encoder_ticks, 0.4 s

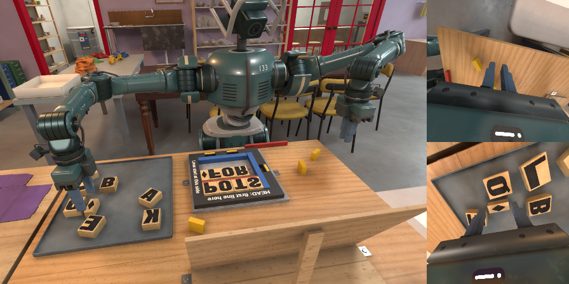R joints 105 70 -105 75 -85 90 96, 471 -511 54, 0 -1 -100, -100 3 0, 56. L joints 134 58 -124 119 -69 85 -36, 382 260 115, 0 1 -100, 100 2 0, 14. Torso joints 317. Base. Camera 978 -230 482, -86 10 -50, 13 99 -2
3244,2847,850,2907,1079,3073,3145,56,3571,2713,637,3401,1259,3010,1637,14,317,0,0,2048

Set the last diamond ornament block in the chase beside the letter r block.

3219,2853,847,2913,1080,3042,3145,44,3571,2713,637,3401,1259,3010,1637,14,317,0,0,2048
